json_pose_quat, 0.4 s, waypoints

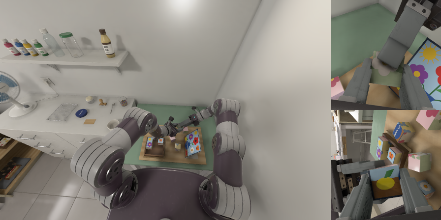R 483 -84 179, -25 83 -50, 35 -40 -85, 41. L 465 -60 179, 56 -65 -51, -76 -65 0, 41. Base. Camera 21 6 874, 65 5 -76, 8 -100 0
{"right": {"position": [0.483, -0.084, 0.179], "rotation": [0.500, -0.838, -0.220, 0.021], "gripper": 0.041}, "left": {"position": [0.465, -0.060, 0.179], "rotation": [0.206, 0.790, -0.362, 0.450], "gripper": 0.041}, "base": [0.000, 0.000, 0.000]}

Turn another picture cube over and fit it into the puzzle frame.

{"right": {"gripper": 0.035}, "left": {"gripper": 0.054}}
